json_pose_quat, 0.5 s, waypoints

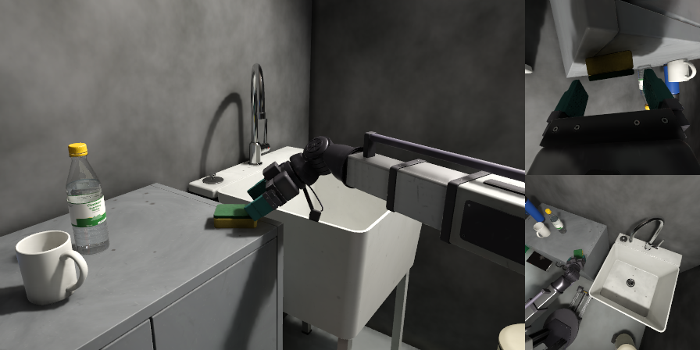R 718 -107 949, 65 47 -60, -59 81 0, 88. Base. Camera 180 558 1309, 58 -75 -33, -79 -61 -1
{"arm": {"position": [0.718, -0.107, 0.949], "rotation": [0.427, -0.274, 0.850, 0.140], "gripper": 0.088}, "base": [0.000, 0.000, 0.000]}

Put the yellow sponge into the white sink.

{"arm": {"position": [0.718, -0.108, 0.929], "rotation": [0.367, -0.284, 0.878, 0.119], "gripper": 0.050}}
